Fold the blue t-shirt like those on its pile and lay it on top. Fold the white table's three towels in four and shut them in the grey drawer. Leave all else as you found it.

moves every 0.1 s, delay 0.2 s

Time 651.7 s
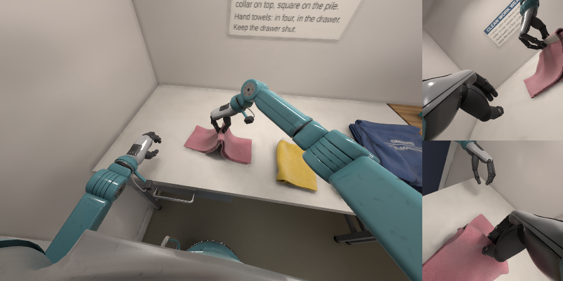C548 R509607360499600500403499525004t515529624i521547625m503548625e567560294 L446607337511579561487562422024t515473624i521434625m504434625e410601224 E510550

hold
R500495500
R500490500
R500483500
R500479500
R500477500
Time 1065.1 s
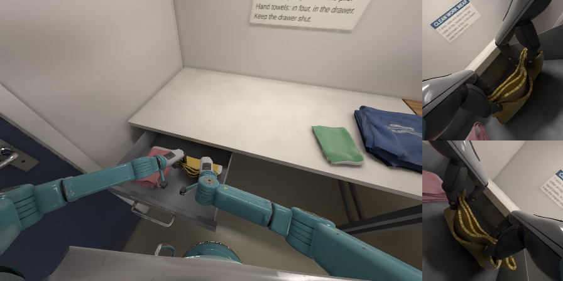C548 R494645332500596528501472596005t515530625i521551626m505549627e562600266 L466645341517596523442528423005t517467625i522447626m507447626e390579270 E505550

hold
hold
hold
hold
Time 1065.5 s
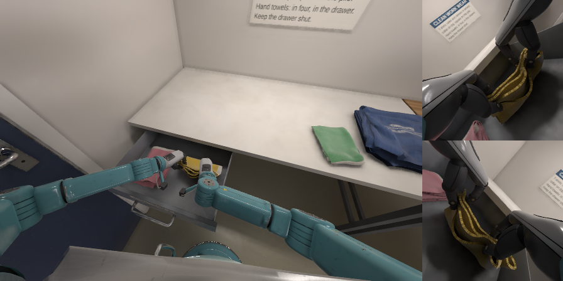C548 R494646331500596528501472596005t515530625i521551626m505549627e562601265 L466646340517596522443528423005t517467625i522447626m507447626e390580270 E505550

hold
R500502498499501500500 L499501498500500501500
R499504496 L498503497499500501500
R499506495498500500500 L497506495498500501500
R498507494497500500500e499500501 L497507494498500502500
R498508494497500500500 L497508494498500502500
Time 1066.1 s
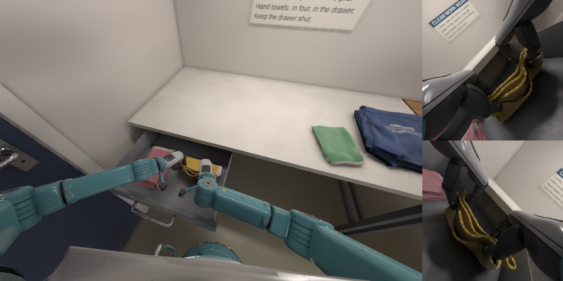C548 R494647330500596527502473596005t515530625i521551626m505549627e561601265 L466647339516596521442527423005t517467625i522447626m507447626e390580270 E505550

R499509494498500499500 L497509494498500502500
R499509494497500500500 L498509494498500502500
R499509495497500500500 L498509495498500502500
R499510495497500500500 L498510495
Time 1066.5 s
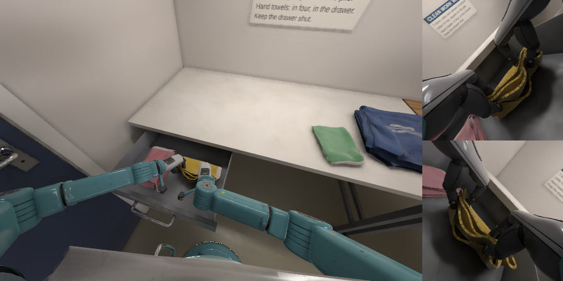C548 R493651327500597524501476597005t515530625i521551626m505549627e560601264 L465650336514597518442523422005t517467625i522447626m507447626e390580269 E505550

R499510495 L497510495498500501500
R499510495498500500500 L497510496498500502500
R499511496497500500500 L498510497498500502500
R499509497 L498509497
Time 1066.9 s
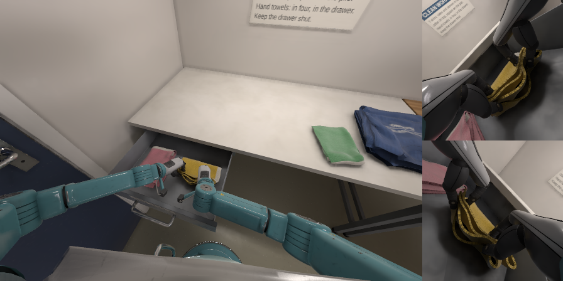C548 R492654325500598520501480598005t515530625i521551626m505549626e559602263 L464654334512598516442520421005t517467625i522447626m507447626e391581268 E505550

R500507498 L498507498498500501500
R501505499499500499500 L499505499
R501503500
hold
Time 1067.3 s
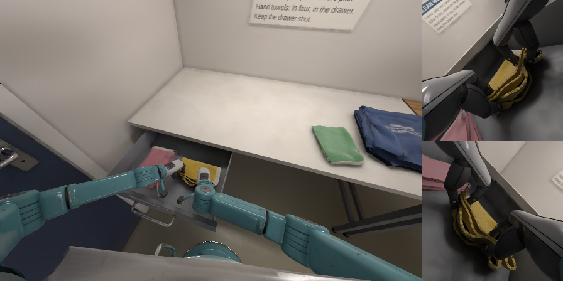C548 R491657324500598519501482598005t515529625i521550625m505549626e558602262 L464657333511598514441518421005t517467625i522448626m507447626e392582269 E505550

hold
R502503502 L500504502
R503503504500500500500 L500504504501501500500
R504504507501501500500 L501505506
R505505509502501499500 L502505508501500500500
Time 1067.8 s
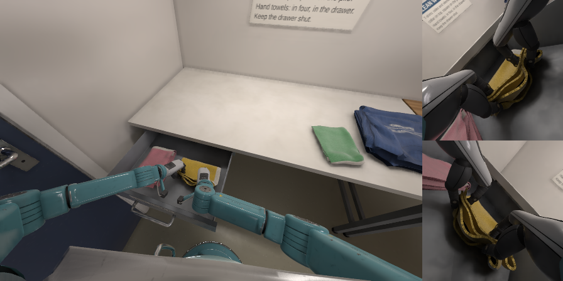C548 R491657324500598518501482598005t515529625i521550625m505549626e558602262 L464657334511598514441518421005t517467625i522448626m507447626e392582269 E505550

R505504511502500499500 L502505510501500499500
R505503511502500500500 L502504510502500499500
R506503511502500500500 L502504510502500499500
R506503510502500499500 L503504510502500499500
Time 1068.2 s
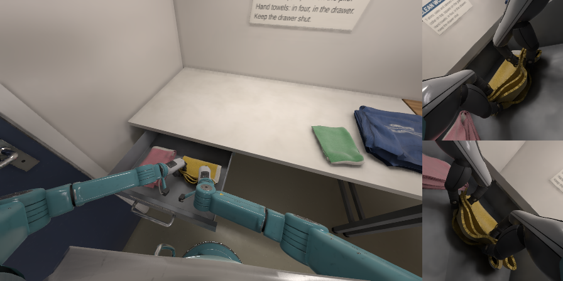C548 R492658328500598521501479598005t515529625i521550625m505549626e558602263 L465658337513598516441520422005t517467625i522448626m507447626e394583270 E505550

R505503510502500499500 L502504511502500499500
R505503510503501500500e501497505 L502504511502500499500
R505503510503501500500 L502503510502500499500
R506503511503500499500 L502504510502500499500
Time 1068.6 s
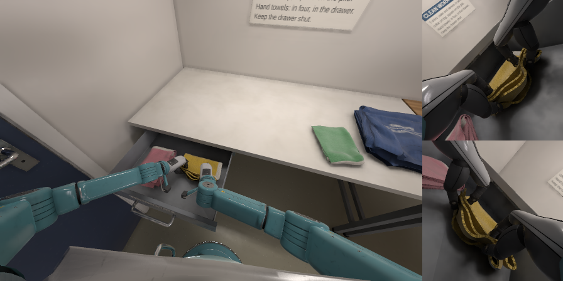C548 R494658331500597523501477597005t515529625i521550625m505549626e558601265 L466658340515597519441524422005t517467625i522448626m507447626e396584271 E505550

R506503510502500499500 L503504510502500499500
R505503510502500500500 L503504510502499499500
R505503511503500500500i497473486 L502503510502499499500
R506503511503500499500 L502503510502500499500
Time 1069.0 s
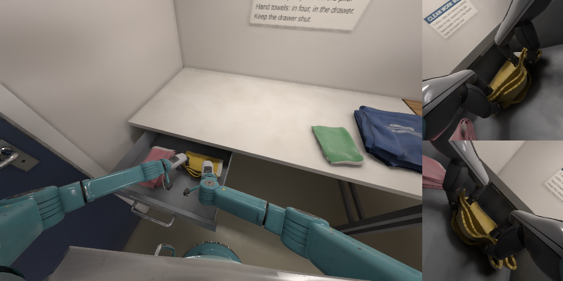C548 R495658336500596528501472596005t515530625i521550626m505549626e559600266 L468658345517596522442528423005t517467625i522448626m507447626e398586273 E505550

R505503511503500499500 L503504511502500499500
R505503510503501500500 L503504510502500498500
R505503508502501500500 L502503508502500499500
R504503506 L501503506
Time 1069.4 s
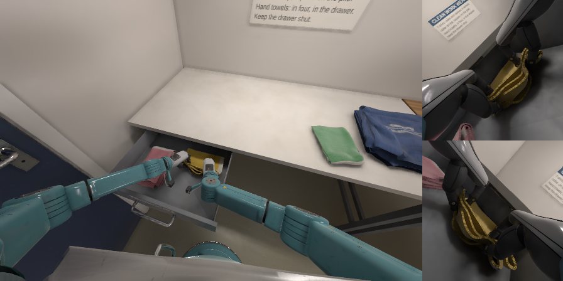C548 R497658340500595532501468595005t515529626i521550625m505549626e558599267 L469658349519595525443532424005t517467625i522448626m507447626e401587274 E505550

R503503504 L500504504501500500500
hold
hold
hold
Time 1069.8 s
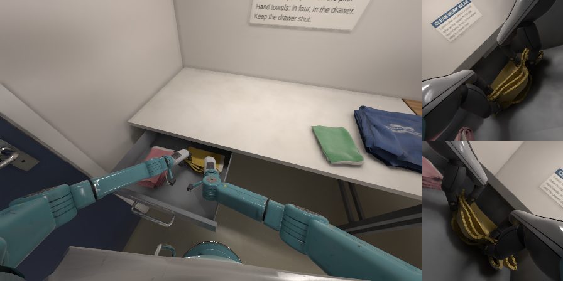C548 R498658343500594534502466594005t515529625i521550625m505549626e558599268 L470658352521594528444534425005t517467625i522448626m507447626e403588274 E505550

R502503502501500499500 L500503501
R502503503 L500503502500500500500
R503502504501500500500 L500503504
R503502505 L501503505501500499500
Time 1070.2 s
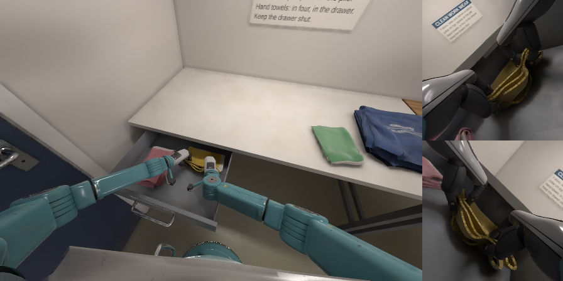C548 R498658343500594535501465594005t515529625i521550625m505549626e558599268 L470658352521594528444535425005t517467625i522448626m507447626e403588274 E505550

R503502506501500500500 L501503506
R503502505502501499500 L501503505
R503502505 L501503504501500500500
L500503503
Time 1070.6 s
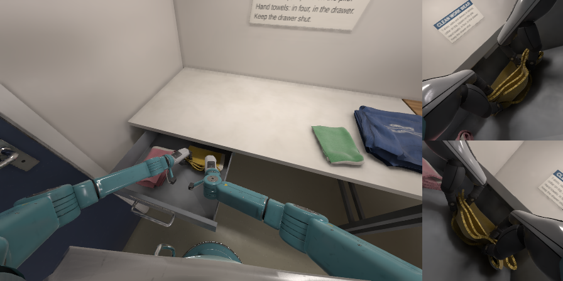C548 R498658345500593536501464593005t515529625i521550626m505549626e558599268 L471658354522593529444537426005t517467625i522448626m507447626e404589275 E505550

R502502502500500500500
hold
hold
hold
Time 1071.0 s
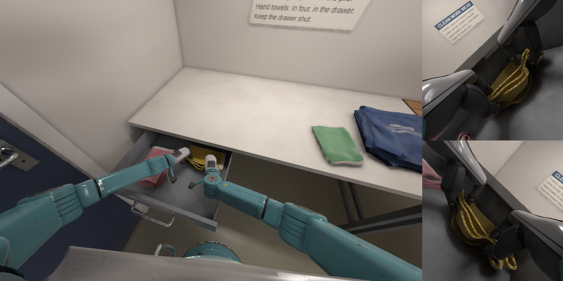C548 R499658346500593537502463593005t515529625i521550626m505549627e558599269 L471658355523593530444538426005t517467625i522447626m507447626e405589275 E505550

R502502501t504540482i497477488m500488492 Lt503464483i497524488m498512493
Rt502521492i499496497m499504498 Lt500483493i499504497m498500497
Rt500499498i500516500m499522501 L500502501t499506499i500486500m497485500
Rt500490499i500522500m499522499 Lt498514500i499480499m498482500
Rt500486499i500521499m500519498 Lt498516500i499480498m497482499
Rt500487500i500517498m500511498 Lt498514500i499483498m498488500
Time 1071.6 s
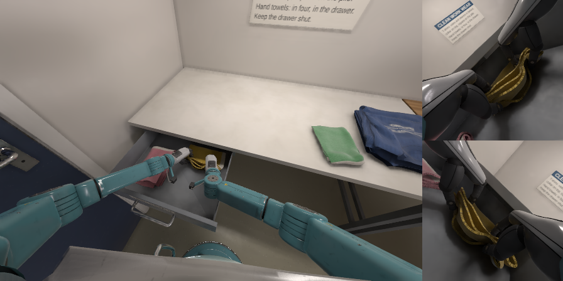C548 R499658346501593537502463593014t515531624i521558626m504561627e558599268 L471658355522593530444537426014t517468624i522440626m505439625e405589275 E505550

R499499500t500495500i500506499m500504499 Lt500505500i500494500m499495500
Ri500501500 Lt501500500i500501500
Rt500502501i500497501m500499501 Lt501498500m501501500
Lt500498500i500503500
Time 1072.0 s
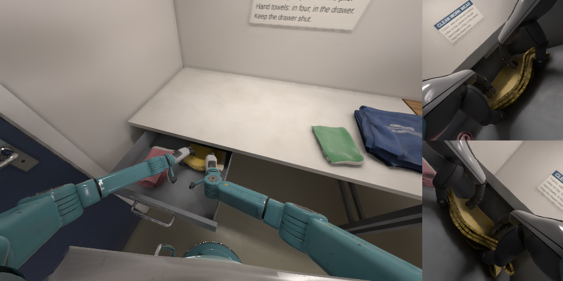C548 R499658346501593537502463593044t515517624i521577624m504575625e558599268 L471658355522593530444537426045t515483624i521422625m504424625e405589275 E505550

R500499500 L500499500
hold
R500499500
hold
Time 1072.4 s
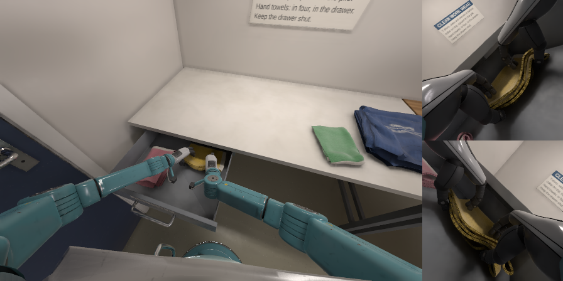C548 R499658346501593537502463593040t515519625i521574625m504574626e558599268 L471658355522593530444537426041t515481624i521426625m504425625e405589275 E505550

L500499500
R500499500
hold
L500499500
hold
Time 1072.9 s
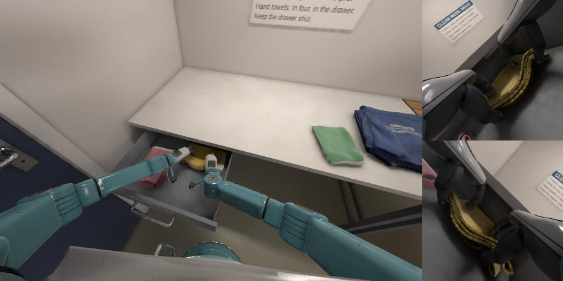C548 R499658346501593537502463593040t515519625i521574625m504574626e558599268 L471658355522593530444537426041t515481624i521426625m504425625e405589275 E505550

R500499500
hold
L500499499
R500499500
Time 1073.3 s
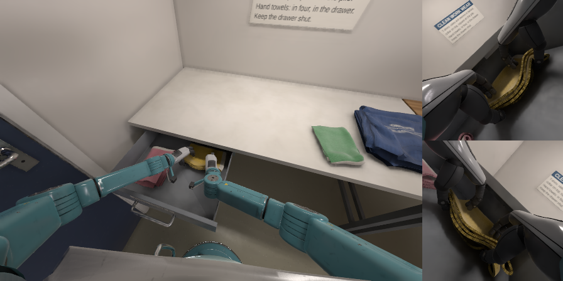C548 R499657346501593537502463593040t515519625i521574625m504574626e558599268 L471657355522593530444537426041t515481624i521426625m504425625e405589275 E505550

L500499500
hold
hold
R500499500
hold
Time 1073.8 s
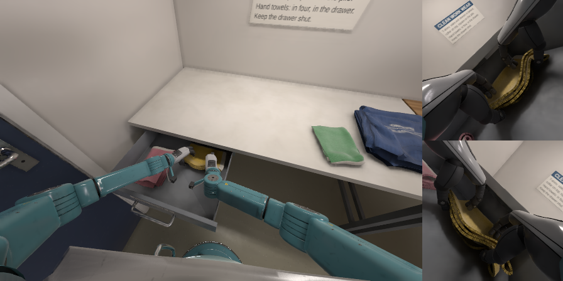C548 R499657346501593537502463593040t515519625i521574625m504574626e558599268 L471657355522593530444537426041t515481624i521426625m504425625e404588275 E505550

hold
hold
R500501498 L499499498500500499500
R499500496501500500500 L498499496501500499500
R497500493502500500500 L497500493
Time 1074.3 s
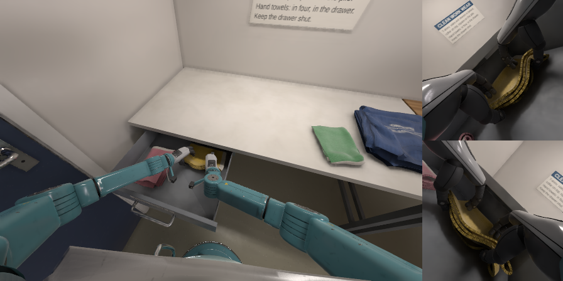C548 R499657346501593537502463593040t515519625i521574625m504574626e558599268 L471657355522593530444537426041t515481624i521426625m504425625e404588275 E505550

R497499491502500500500 L497500491501500499500
R496499490502500500500 L497499490501500499500
R497499490 L497499490502500499500
R496499490501500500500e502501498 L496499490
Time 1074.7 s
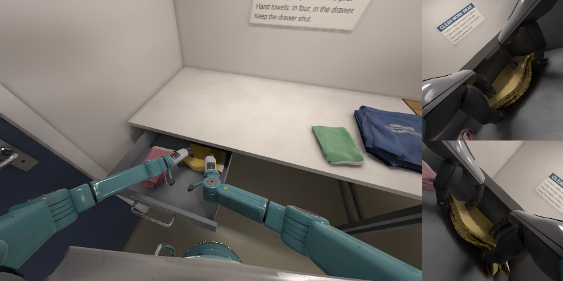C548 R498657343500592540502460592040t515519625i521574625m504574626e559600267 L470657352524592531445539426041t515481624i521426625m504425625e403590272 E505550

R496499489 L496498489
R496498489 L496498489
R496497489 L497497490
R497496490 L496496490
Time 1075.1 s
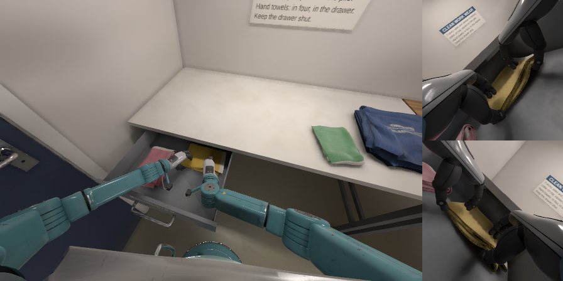C548 R497656338501591541502459591040t515519625i521574625m504574626e559600265 L468656347524591533445541427041t515481624i521426625m504425625e400591266 E505550

R496495490 L496495490
R496491490499500500500 L497491490499500500500
R496487490498500500500 L497487490499500501500
R497482491498500500500 L497482491498500501500
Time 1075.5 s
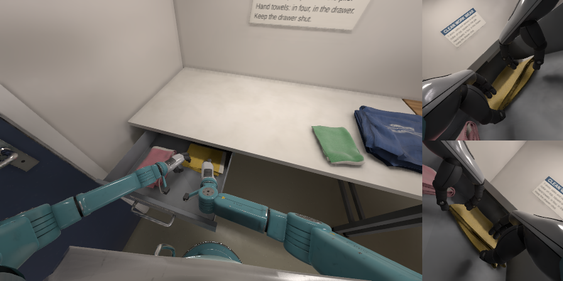C548 R495654334501591541502459591040t515519625i521574625m504574626e560602263 L467654343524591532445540427041t515481624i521426625m504425625e397590262 E505550

R498479492498500500500 L497479492
R498478494e505498504 L498477494499500501500
R499477496499500500500 L498477495
R501476496 L498476497e487483505
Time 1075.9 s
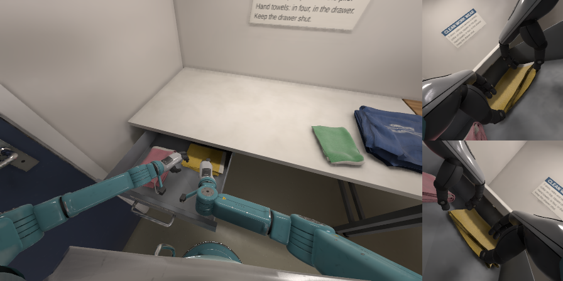C548 R494647330500592538502462592040t515519625i521574625m504574626e562602262 L466647340523592531445538426041t515481624i521426625m504425625e392586261 E505550

R504475496 L496475499e487481506
R506473496 L495473500e488481505
R507472496 L495472500e488482503
R507476497 L496476501e491485503
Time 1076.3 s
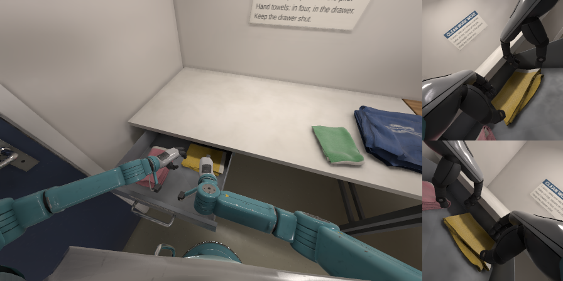C548 R495636328500593538502462593040t515519625i521574625m504574626e564601264 L464635338522593530444538426041t515481624i521426625m504425625e386580262 E505550

R506483498 L497483501e493489503
R503491499 L499491501e496494502
L499497500e499498500
hold
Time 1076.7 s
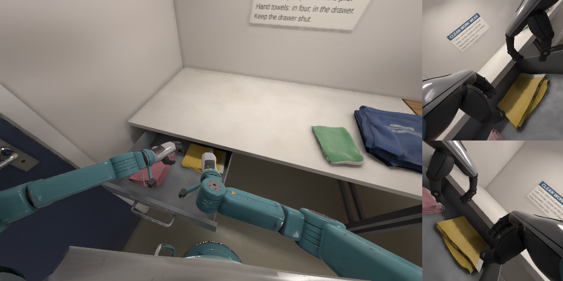C548 R497627327500593538501462593040t515519625i521574625m504574626e567600265 L463627338522593530444538426041t515481624i521426625m504425625e382573264 E505550

hold
hold
hold
E498500
E481495
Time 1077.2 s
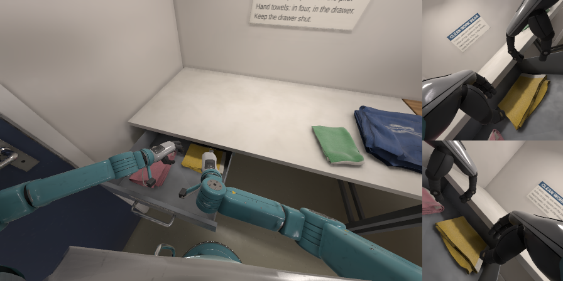C548 R498626327500593537502463593040t515519625i521574625m504574626e568600265 L463626338522593530444538426041t515481624i521426625m504425625e382573264 E505550

E452486
E420477
E399471
E395470
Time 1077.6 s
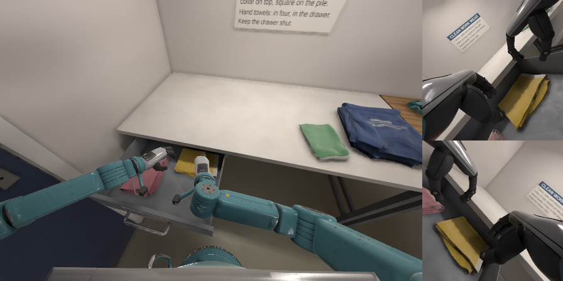C546 R486627325496593537490463592040t515519625i521574625m504574626e563601272 L450627332519593533454538420041t515481624i521426625m504425625e379573249 E498548

E411475
E442484
hold
hold
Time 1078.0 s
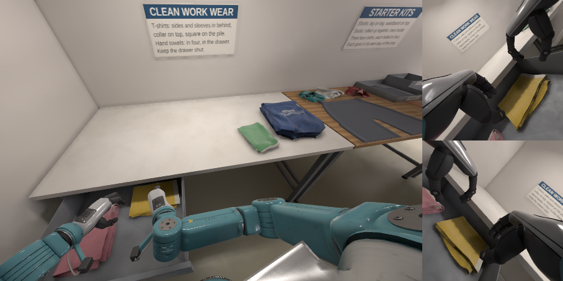C539 R449629309481593532453463580040t515519625i521574625m504574626e541603293 L414629300503593537491538408041t515481624i521426625m504425625e384576194 E474541

hold
hold
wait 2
R504492505499501499500t500498500i500502500m500502500
R509484511498502498500t500493500i500508500m500507500
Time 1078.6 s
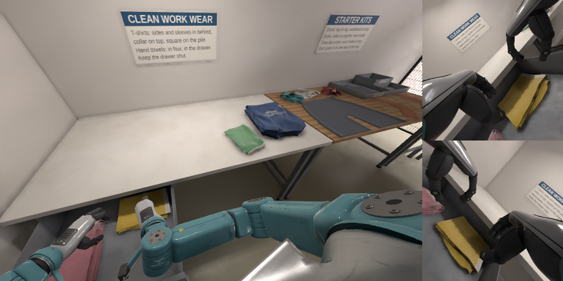C538 R444630305479593531448463577040t515519625i521574625m504574626e537603295 L409629294501593538497538407041t515481624i521426625m504425625e386576187 E470540

R516477519497503498500t500487500i500513500m500513500
R521473524495504497500t500487500i500513500m500513500
R523474527495504497500
R524479528495504497500e513491519
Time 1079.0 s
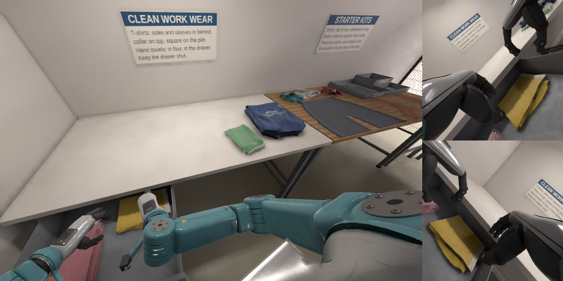C538 R448624309481594529449466579052t515514625i521581625m504581626e539602298 L409629294501593538497538407041t515481624i521426625m504425625e386576187 E470540

R526485529496505498500e517491518
R527489530497506498500e519492514
R528490530497506498500e521492512
R530491531497506498500e523492512
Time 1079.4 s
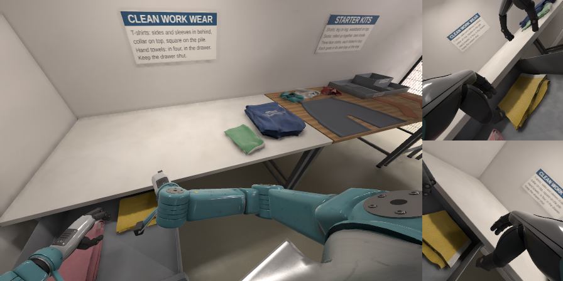C538 R459615321486596523453473584069t515505625i521589625m504589626e545599305 L409629294501593538497538407041t515481624i521426625m504425625e386576187 E470540

R531492532497506499500e524491511
R531493533497506499500e525491510
R531494533497506499500e525490509
R532495533498505498500e525489508
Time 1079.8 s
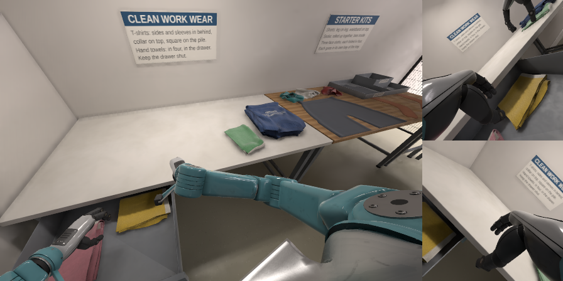C538 R469611333490597520459478589070t515505625i521589625m504589626e554595310 L409629294501593538497538407041t515481624i521426625m504425625e386576187 E470540

R532496533498505498500e525489507
R532497532497506499500e524489506
R532498532497506499500e523489505
R531499532497505499500e522488504
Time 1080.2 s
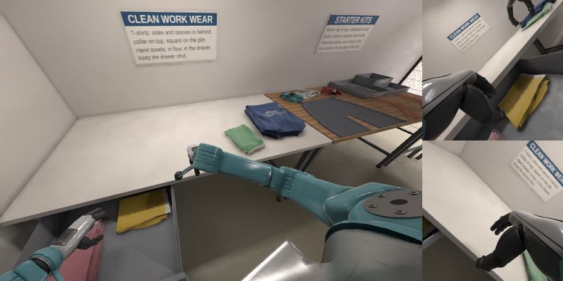C538 R483609347493598517466482592070t515505625i521589625m504589626e565591314 L409629294501593538497538407041t515481624i521426625m504425625e386576187 E470540

R532500532498505499500
R533500532498505499500
R534501531498505500500
R534501531498505500500
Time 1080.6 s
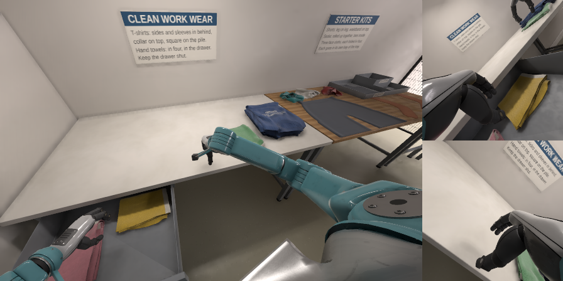C538 R496608360496599512473487595070t515505625i521589625m504589626e574586316 L409629294501593538497538407041t515481624i521426625m504425625e386576187 E470540

R534501532498505499500
R534501532498505499500
R534501532498505500500
R534502531498504500500
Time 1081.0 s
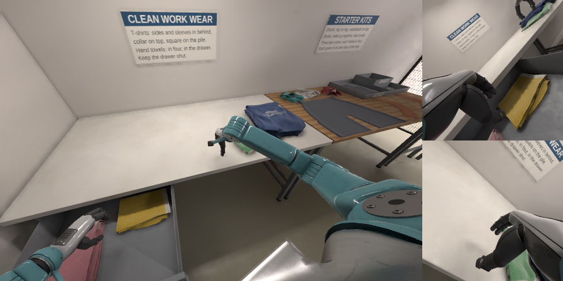C538 R512609376498600509481491598070t515505625i521589625m504589626e582581316 L409629294501593538497538407041t515481624i521426625m504425625e386576187 E470540

R533502531498504500500
R532502531498505499500e505489505
R532503531498505499500
R531504531498505500500
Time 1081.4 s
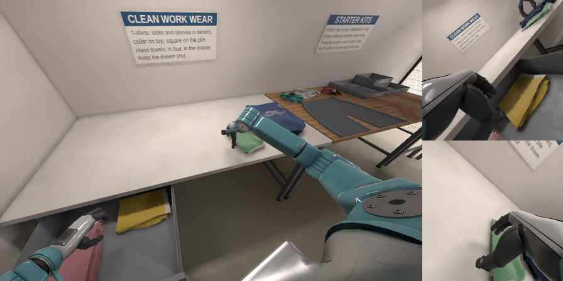C538 R525609387499600506486494599070t515505625i521589625m504589626e586577317 L409629294501593538497538407041t515481624i521426625m504425625e386576187 E470540

R529504531498505500500
R527504531498504499500
R525509530498503499500
R523513528
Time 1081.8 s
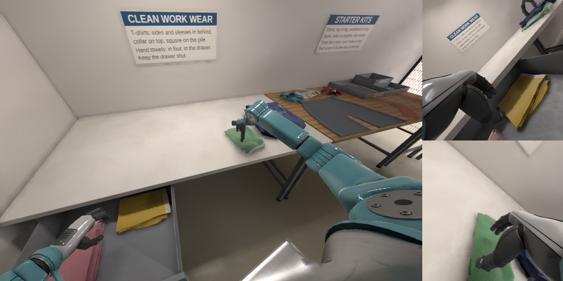C538 R538611401499600502494498600070t515505625i521589625m504589626e586573320 L409629294501593538497538407041t515481624i521426625m504425625e386576187 E470540

R518516523500501500500
R512515517501501500500
R505509509
hold
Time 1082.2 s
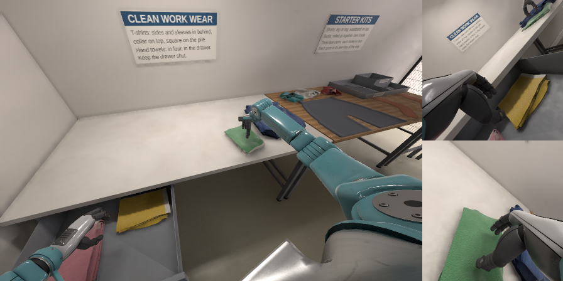C538 R548615413500600499497501600070t515505625i521589625m504589626e579571324 L409629294501593538497538407041t515481624i521426625m504425625e386576187 E470540

R500500500
hold
hold
R500503500
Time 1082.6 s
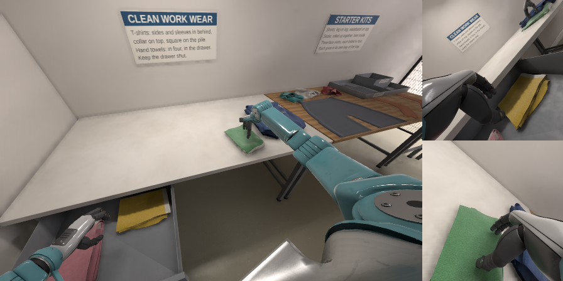C538 R550618416500600500498500600070t515505625i521589625m504589626e578571324 L409629294501593538497538407041t515481624i521426625m504425625e386576187 E470540

R500506500
R499510500
R499512500
R500513500
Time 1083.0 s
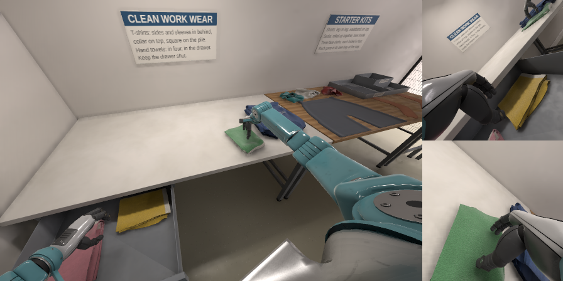C538 R551619416500600500498500600070t515505625i521589625m504589626e577572324 L409629294501593538497538407041t515481624i521426625m504425625e386576187 E470540

R501512500
R500510500
R500508500
hold
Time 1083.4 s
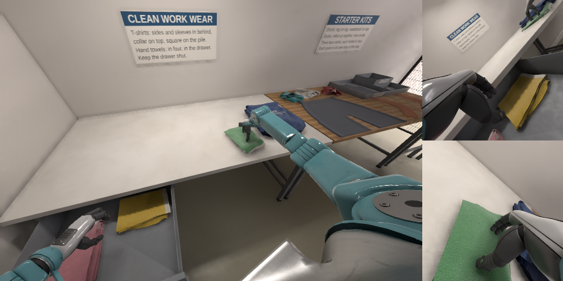C538 R550625417500600500498500600070t515505625i521589625m504589626e576573324 L409629294501593538497538407041t515481624i521426625m504425625e386576187 E470540

hold
Rt500500499
hold
Rm500500499
R498503499 Lt500506500i500494500m500494500
R493503498500499500500 Lt500512500i500488500m500489500
R487503496500498500500i500501500 L500500501501500500500t500517500i500484500m500484500
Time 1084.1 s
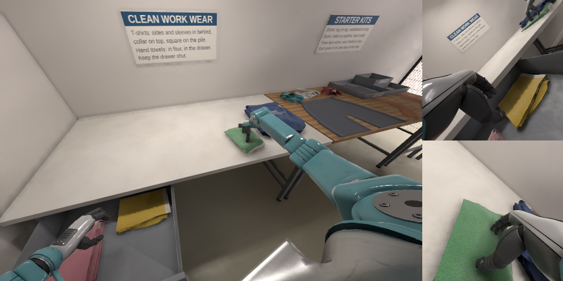C538 R550626417500600500498500600070t515504624i521589625m504589625e576574324 L409629294501593538497538407041t515481624i521426625m504425625e386576187 E470540

R481503494499498500500 L500500500502500500500t500518500i500482500m500482500
R478503493499497500500t501500501m500500501 L500500500502499499500t500515500i500486500m500485500
R476502493500497500500 L500499500502499500500
R476503493500497500500 L500499501502500500500
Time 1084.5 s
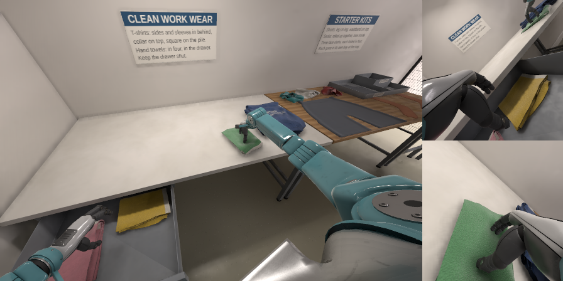C538 R546626415500600500496500600070t514504624i521589625m504590624e575575324 L409629294501592539497539408072t515496625i521410625m504410626e387576186 E470540

R476503493499497500500 L500500501503500500500i500499500
R477503493499497500500
R477503493499497500500 L499500500502499500500
R477503492500497500500t502499500m501500500 L499499500502499500500
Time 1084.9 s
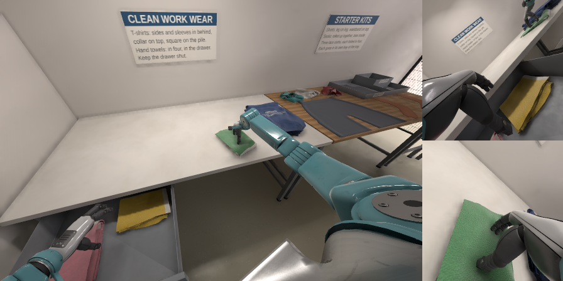C538 R535626412500600500491500600070t514505625i521590625m504590625e572576323 L409629295501591542498543410090t515506625i521401625m504401625e388578185 E470540

R476503492500497500500 L500500500502500500500
R477503492499496500500 L500500501503500500500
R476503492499494501500
R477503492500493501500m500499500e495500501 L500501501502500500500
